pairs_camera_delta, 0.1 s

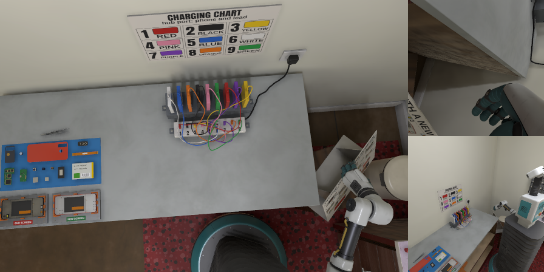R 595 151 1203, 60 -26 76, -74 -53 41, 57, tips 15 11 124, 21 83 125, 4 83 125, -12 84 122, -27 86 109. Base. Camera 2091, -1 -17 -99

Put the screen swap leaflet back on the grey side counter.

position x=+0 y=+2 z=+4 grip=+1 thumb thumb_x=+0 thumb_y=-1 thumb_z=+0 index index_x=+0 index_y=+0 index_z=+0 middle middle_x=+0 middle_y=+0 middle_z=+0 ring ring_x=+0 ring_y=+0 ring_z=+0 little little_x=+0 little_y=+0 little_z=+0 | base forward=+0 left=+0 turn_left=+0.0
